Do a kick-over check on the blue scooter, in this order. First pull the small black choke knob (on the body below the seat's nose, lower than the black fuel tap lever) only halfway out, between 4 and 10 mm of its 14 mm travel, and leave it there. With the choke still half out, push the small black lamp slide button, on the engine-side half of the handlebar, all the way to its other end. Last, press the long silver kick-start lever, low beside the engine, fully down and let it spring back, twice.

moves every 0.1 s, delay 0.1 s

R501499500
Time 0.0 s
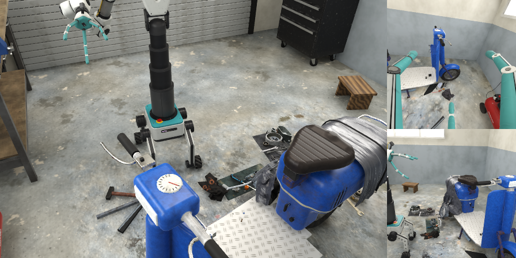C537 R382638582526537411407535488175t500404700i583548700m417548700e362665718

B502500504
B509501514
B518503528
B527506543
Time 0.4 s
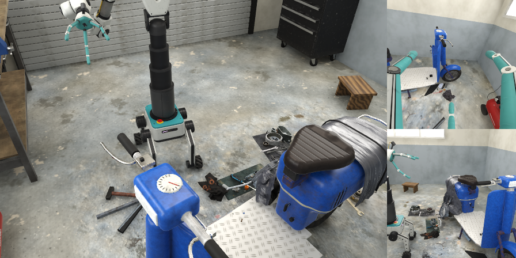C537 R388638577529537412408535484175t500404700i583548700m417548700e363665712

B535508555
B541509565
B545509572
B547510577
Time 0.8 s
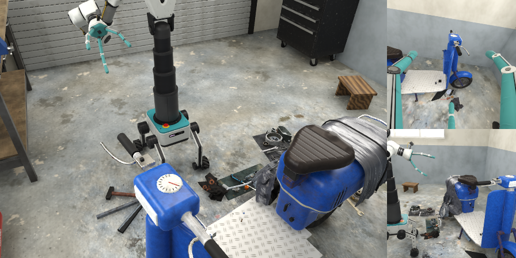C537 R421638554544537419412535468175t500404700i583548700m417548700e373665682

B549511578
B547511575
B544510570
B539508563
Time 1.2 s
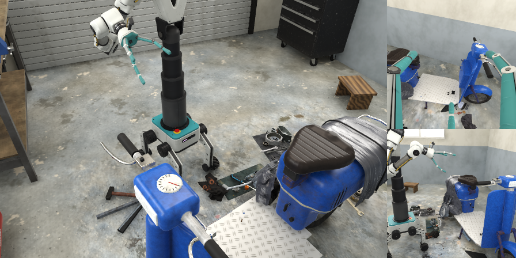C537 R461639537559538429420535452175t500404700i583548700m417548700e386665657

B533506553
B524504540
B515503525
B507501511
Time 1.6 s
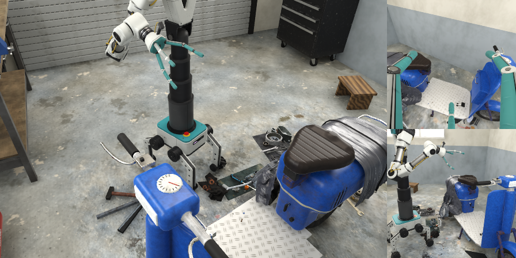C537 R493639529569538438427535441175t500404700i583548700m417548700e404665634

hold
hold
hold
hold
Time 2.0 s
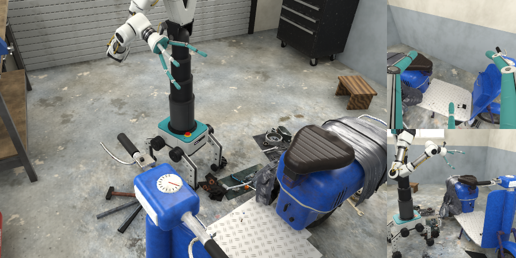C537 R493638529569538438428535440175t500404700i583548700m417548700e404665633

hold
hold
R501501501
R501504501e495502499
R501508501e493504499
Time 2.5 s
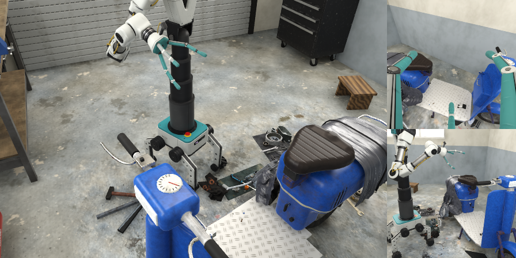C537 R494638529569537438428535440175t500404700i583548700m417548700e404665633

R501512501e491508497
R501515501e492512498
R501520501e493516498
R501524501e493520499
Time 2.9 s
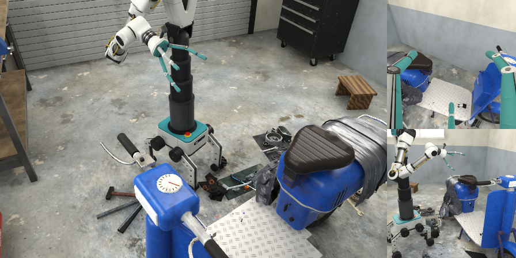C537 R494643529569538438428535440175t500404700i583548700m417548700e402668633

R501528501e494522501
R501531501e495523503
R501532500e496523505
R501530500e496522503
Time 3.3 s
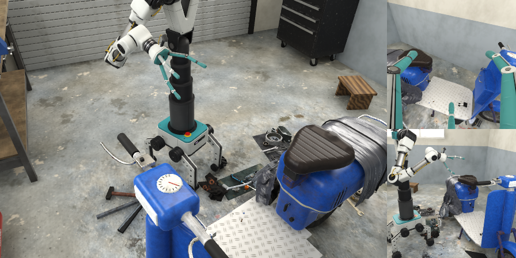C537 R494653529569538438428535440175t500404700i583548700m417548700e400677634

R501529501e497522502
R501528501e497522502
R500526501e497522501
R500526501e497522500
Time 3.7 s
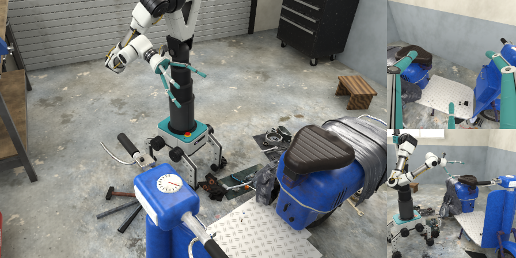C537 R494664529569538438428535440175t500404700i583548700m417548700e399685635

R501528501e498523501
R501529501500500501500e498523502
R501528500e499522501
R501527500e499521502
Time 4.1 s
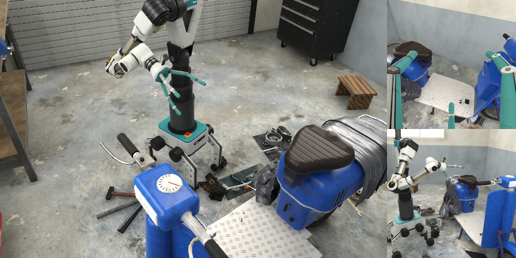C537 R494674529569538438428534440175t500404700i583548700m417548700e398693636

R501526501e499520503
R501526501e499520503
R501527501e499520504
R501526501e499520503
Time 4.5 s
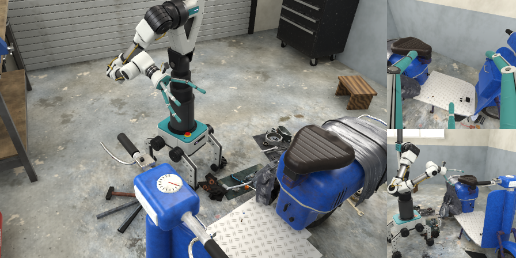C537 R494683529569538438427534440175t500404700i583548700m417548700e398700637

R501528501501500500500e500520504
R500527501e500519504
R500528501e501518506
R500526501e501517506
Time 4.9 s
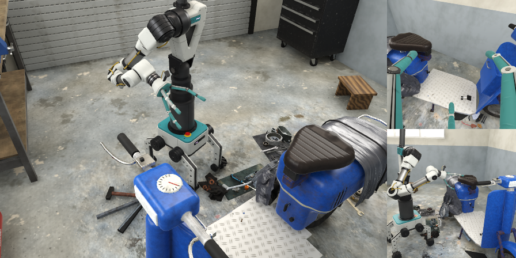C537 R494692529569539439427535441175t500404700i583548700m417548700e398705638

R501525501e501516506
R501524501e500515506
R501526501e500514507
R501529500500500501500e500514506
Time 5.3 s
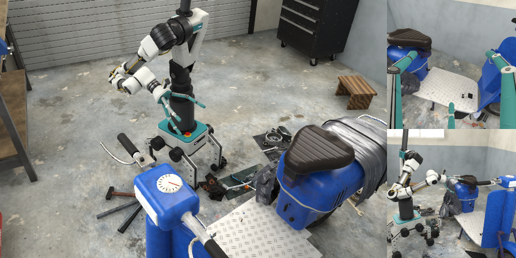C537 R494701529569539439427535441175t500404700i583548700m417548700e399710640

R501531500501500502500e501514503
R502535499502500503500e501514501
R502535499503500503500e501513499
R502535499503500503500e501512498
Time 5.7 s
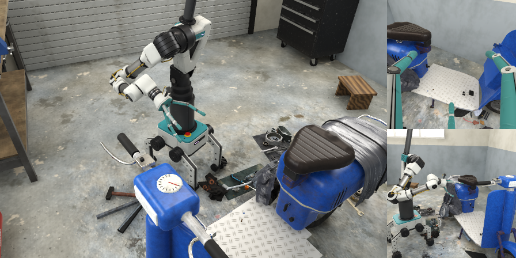C537 R494712529568541439427534441175t500404700i583548700m417548700e399715642

R501535500503500504500e501512498
R501536500503500504500e501512497
R502539500503500505500e501513496
R502541500504500505500e501513496
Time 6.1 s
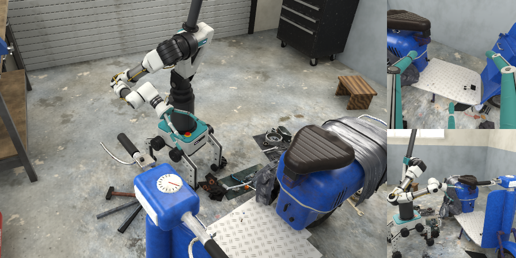C537 R495726528566547441425533442175t500404700i583548700m417548700e399720641

R501541500504500505500e502512496
R501538500504500504500e502511496
R500536501504500504500e502510496
R500537501504500505500e501510496
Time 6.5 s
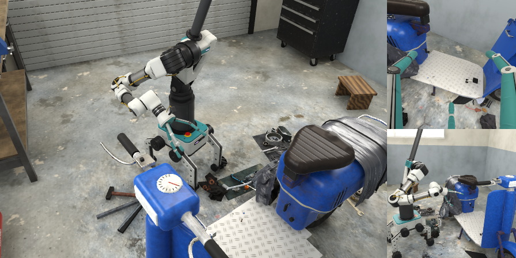C537 R495739528563552443424532444175t500404700i583548700m417548700e400723641

R500537501504500505500e501510496
R500533501503500505500e502510496
R500527501503500504500
R500521501e501506496
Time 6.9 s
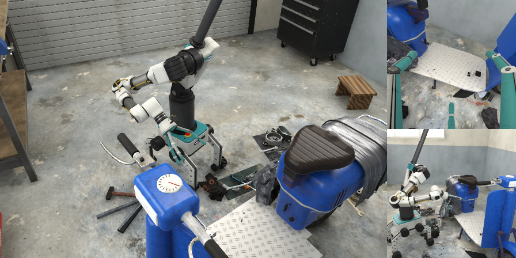C537 R495752528560558446422530445175t500404700i583548700m417548700e401727640

R499515502501500502500e501504497
R499510502501500501500e501503498
R500503501
hold
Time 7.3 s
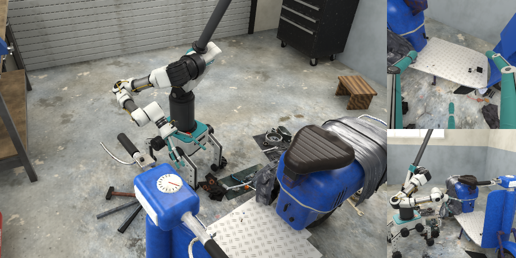C537 R495759528559561447421529446175t500404700i583548700m417548700e401728640

hold
R501500501
R503501499501500500500t500506500i495497500m505497500
R507503497502500499500t500512500i490494500m510494500
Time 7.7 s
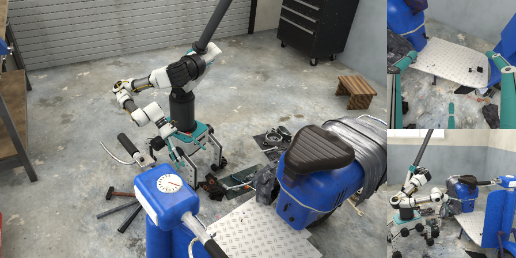C537 R495759528559561447421529446175t500404700i583548700m417548700e401728640

R514506493503500497500t500512500i490494500m510494500
R522509489505500495500t500511500i491495500m509495500
R532513483508500494500t500511500i490495500m510495500
R540517478510499492500t500511500i491495500m509495500
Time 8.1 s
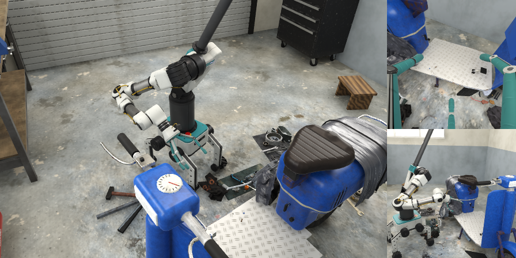C537 R500761526561561450422534447147t500421700i569540700m431540700e401732634

R547521473512499491500t500511500i491494500m509494500
R552523471514499490500t500511500i491494500m509494500
R555524471515500491500t500511500i490494500m510494500
R555524471515500491500t500511500i490495500m510495500
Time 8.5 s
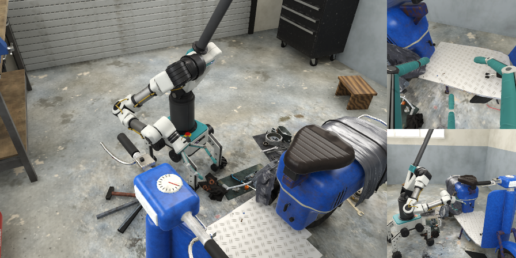C537 R519770516569561461428552454113t500438700i555531700m445531700e406746605

R555524471515500491500t500511500i490495500m510495500
R555524470515499491500t500511500i490494500m510494500
R556524470515499492500t500512500i490494500m510494500
R556525470515499492500t500512500i490494500m510494500e545524448
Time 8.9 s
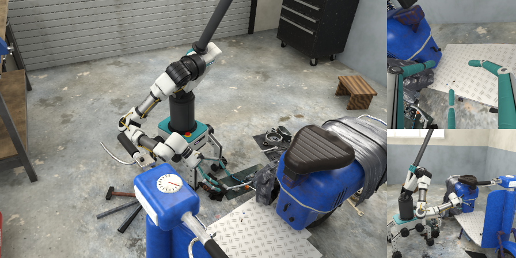C537 R538779506576559472435567464083t500453700i542524700m458524700e418754584

R555526472515500492500t500512500i490494500m510494500e549524455
R555527475516500493500t500512500i489494500m511494500e553524462
R555527478516499493500t500511500i489494500m511494500
R555529481516499493500t500506500i495497500m505497500
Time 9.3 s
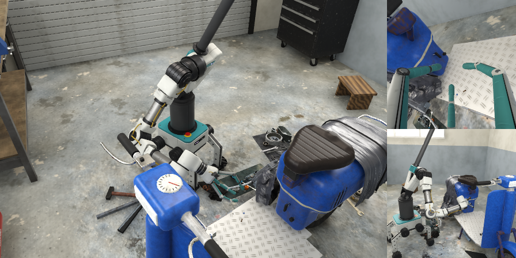C537 R555787498580557482440577476055t500468700i530517700m470517700e430760573

R555532483516499494500t500503500i495497500m505497500
R555533486516499495500t500506498i493496498m507496498
R555534487516499495500t500501500i498499500m502499500e566513481
R554535488516499495500e569510483
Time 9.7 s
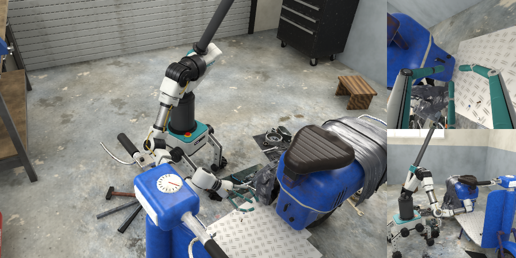C537 R576799492585553496447585493037t500475699i522513699m478513699e455767562

R553534489515499496500e569506484
R549531491514499497500t500499500e566500483
R541525492512499498500
R533520494510499498500
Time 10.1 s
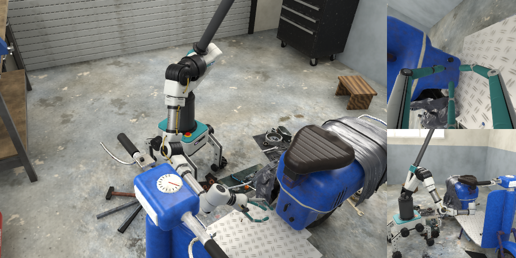C537 R592809489587548505451587505042t500473700i524514700m476514700e472768558

R523513495507500499500
R515509498504500499500
hold
R503500501
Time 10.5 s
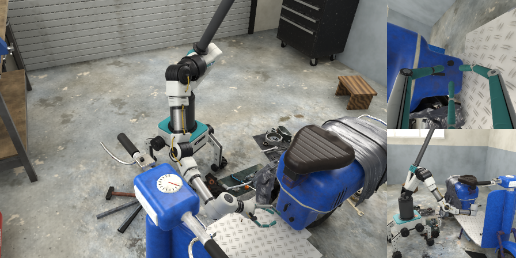C537 R600815488588546510453587512042t500473700i524514700m476514700e486766553

hold
hold
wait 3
R499498500
R499497500
